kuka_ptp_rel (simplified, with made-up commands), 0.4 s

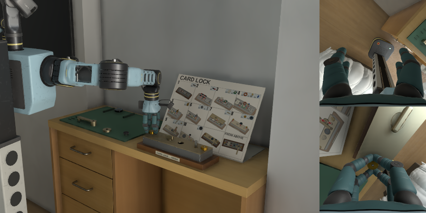R joints 73 114 -84 123 -90 78 -6, 291 -477 72, 0 0 -100, -96 -27 0, 0, tips 19 -4 130, 19 5 131, -19 5 130, -19 -4 130. L joints 132 86 -99 134 -64 111 -15, 299 300 257, 0 0 -100, 39 -92 0, 112, tips 19 66 131, 19 -66 131, -19 -66 131, -19 66 131. Torso joints 651. Base. Camera -1067 -1218 613, 85 44 -27, 46 -89 0

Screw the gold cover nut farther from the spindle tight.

R: PTP_REL {A1 -0.28, A2 0.07, A3 0.08, A4 0.02, A5 -0.02, A6 -0.20, A7 51.20}
R: GRIP(0.3)
L: PTP_REL {A1 -0.05, A2 0.05, A3 -0.05, A4 0.06, A5 -0.08, A6 -0.06, A7 -0.02}
